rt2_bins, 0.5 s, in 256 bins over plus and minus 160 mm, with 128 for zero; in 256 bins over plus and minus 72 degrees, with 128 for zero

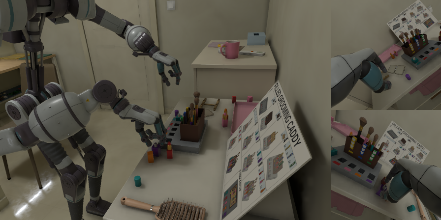R 576 -150 59, 20 -1 -98, 98 -2 20, 17, tips 22 31 153, 23 84 155, 9 54 93. L 532 248 153, 22 -4 -97, -96 17 -23, 18, tips 21 -31 153, 23 -84 154, 9 -54 93. Base. Camera 864 -794 528, -31 84 -44, 95 31 -7

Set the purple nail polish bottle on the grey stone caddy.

0 128 128 113 128 128 128 218 128 128 128 128 128 128 128 128 128 128 128 128 128 128 128 216 128 128 128 128 128 128 128 128 128 128 128 128
